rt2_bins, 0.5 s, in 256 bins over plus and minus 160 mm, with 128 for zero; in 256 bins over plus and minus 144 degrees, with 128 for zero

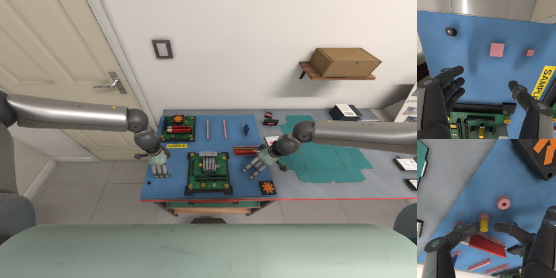R 460 -258 29, 18 18 -97, -71 70 0, 22, tips 0 -21 129, 23 102 129, 0 19 130, -23 103 129. L 422 211 59, 0 -5 -100, 100 2 0, 82, tips 0 51 145, 23 -49 146, 0 -49 146, -23 -49 146. Base. Head 0 54. Camera 128 0 692, 58 0 -81, 0 -100 0

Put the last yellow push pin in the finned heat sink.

0 128 128 128 128 128 128 238 128 133 128 128 128 128 128 122 128 128 128 128 128 128 128 128 128 128 88 128 128 128 128 128 128 128 128 128 128 128 128 128 128 128 128 128
